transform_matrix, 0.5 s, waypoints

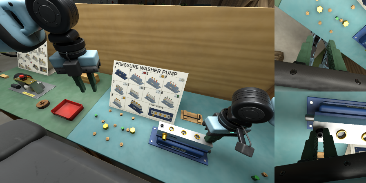R 413 -185 134, 0 0 -100, -31 95 0, 12. L 351 277 314, 0 0 -100, 42 -91 0, 28. Base. Camera 155 28 546, 69 25 -68, 34 -94 0
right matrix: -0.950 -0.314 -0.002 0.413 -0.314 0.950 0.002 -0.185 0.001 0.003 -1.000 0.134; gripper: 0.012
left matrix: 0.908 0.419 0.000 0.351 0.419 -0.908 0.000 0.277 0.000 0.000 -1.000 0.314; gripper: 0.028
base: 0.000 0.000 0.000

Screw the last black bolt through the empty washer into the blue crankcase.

right matrix: -0.852 0.524 0.001 0.413 0.524 0.852 0.003 -0.185 0.001 0.003 -1.000 0.134; gripper: 0.000
left matrix: 0.908 0.419 0.000 0.351 0.419 -0.908 0.000 0.276 0.000 0.000 -1.000 0.314
